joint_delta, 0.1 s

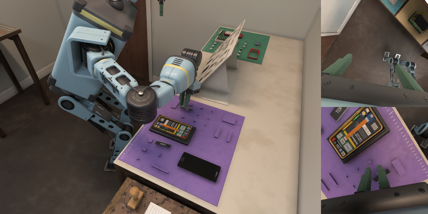R joints 113 58 -79 118 -95 110 18, 439 -319 58, -9 -24 -97, -66 74 -12, 17. L joints 48 103 7 123 113 -102 35, 345 429 209, 0 0 -100, 0 -100 0, 110. Torso joints 331. Base. Camera 332 -1022 689, 0 74 -68, 100 0 0

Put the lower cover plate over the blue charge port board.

R586436381457521473354500 L500499500500500500500500 B500500500
